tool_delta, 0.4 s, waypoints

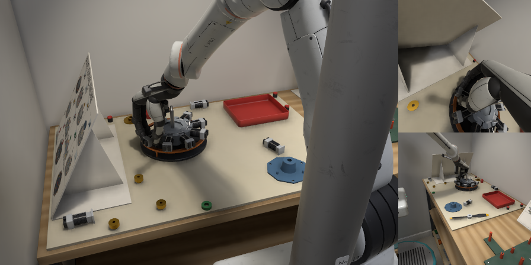R -153 557 903, -4 100 -5, -69 1 72, 19, tips 21 46 176, 33 87 178, 9 86 178, -14 61 79, -31 59 72. Base. Camera 628, -1 52 86, 100 2 0

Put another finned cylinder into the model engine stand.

R500500501499500500504t500498500i500503500m500503500r500500500l501500501 B500500500
